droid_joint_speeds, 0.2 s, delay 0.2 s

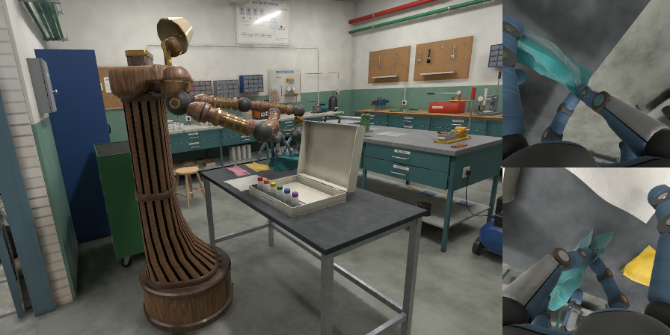R joints 14 67 -79 91 66 -100 -23, 654 82 142, 0 0 -100, -10 100 0, 0, tips 0 -1 177, 115 0 177, 0 19 174, -116 0 177. L joints 25 83 -94 65 84 -83 -42, 846 162 144, 0 0 -100, -13 99 0, 0, tips 0 -8 175, 116 0 177, 0 -26 175, -124 0 174. Torso joints 363. Base. Camera 203 -1811 590, 14 96 -26, 99 -16 -5

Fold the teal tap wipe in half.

[0.08, -0.04, -0.04, 0.01, -0.04, 0.04, -0.06, 1.00, 0.000, 0.000, 0.000, 0.000, 0.000, 0.000, 0.000, 0.000, 0.000, 0.000, 0.000, 0.000, -0.09, -0.03, -0.05, -0.12, 0.01, 0.07, -0.03, 1.00, 0.000, 0.000, 0.000, 0.000, 0.000, 0.000, 0.000, 0.000, 0.000, 0.000, 0.000, 0.000, 0.006, 0.000, 0.000, 0.00]
